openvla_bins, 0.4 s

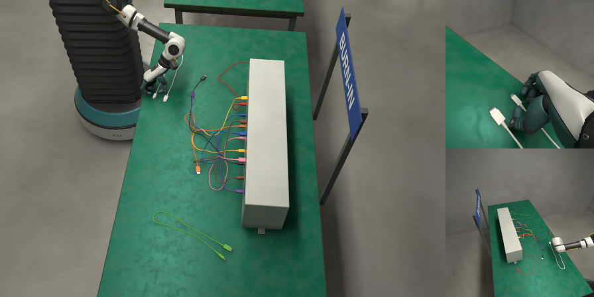R -287 -229 1788, 2 78 62, -98 14 -15, 15, tips 17 26 107, 18 68 108, 6 43 74, -10 40 66, -22 39 60. Base. Camera 1344, 3 -57 -82

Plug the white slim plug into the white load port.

127 132 134 128 128 128 40 128 127 128 128 128 128 128 128 128 128 128 128 128 128 128 128 128 128
